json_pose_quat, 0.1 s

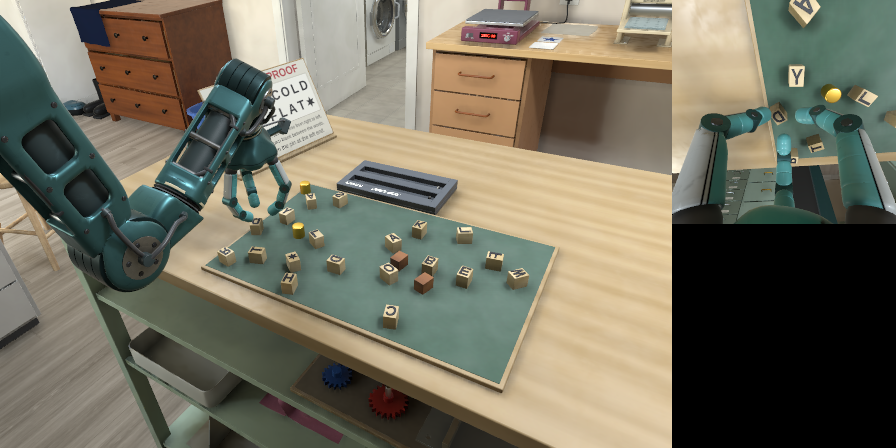R 438 35 61, 1 -1 -100, -59 -81 0, 33, tips 0 -26 152, 21 12 151, -21 12 151. Base. Camera -90 -481 494, 69 46 -55, 52 -85 -6
{"arm": {"position": [0.438, 0.035, 0.061], "rotation": [0.002, 0.951, -0.309, 0.006], "gripper": 0.033, "thumb": [0.000, -0.026, 0.152], "index": [0.021, 0.012, 0.151], "middle": [-0.021, 0.012, 0.151]}, "base": [0.000, 0.000, 0.000]}

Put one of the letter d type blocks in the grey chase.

{"arm": {"position": [0.435, 0.039, 0.058], "rotation": [-0.001, 0.953, -0.303, -0.002], "gripper": 0.035, "thumb": [0.000, -0.027, 0.153], "index": [0.023, 0.013, 0.152], "middle": [-0.024, 0.014, 0.152]}}
